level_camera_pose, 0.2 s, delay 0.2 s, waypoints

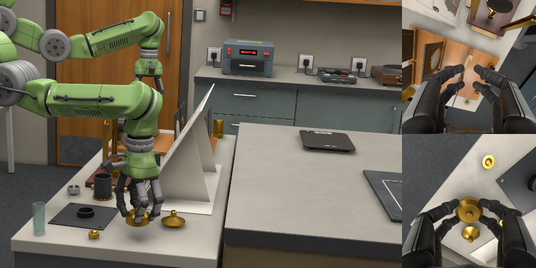R -114 490 1163, 1 100 0, -64 1 77, 34, tips 19 -24 146, 18 26 146, -18 26 146, -18 -26 146. L -159 373 1831, 0 100 0, -98 0 -20, 17, tips 18 16 147, 18 -16 147, -18 -16 147, -18 15 146. Base. Camera 543, 1 25 97, 100 -6 0
R472623541501600500436501577034t500500500i500500500m500500500r500500500 L460593708500600500402500480017t500500500i500500500m500500500r500500500 B500500500

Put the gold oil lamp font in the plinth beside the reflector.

R469608564499600500430500572020t500525490i500465485m500465485r500534486 Lt500501500i500499500
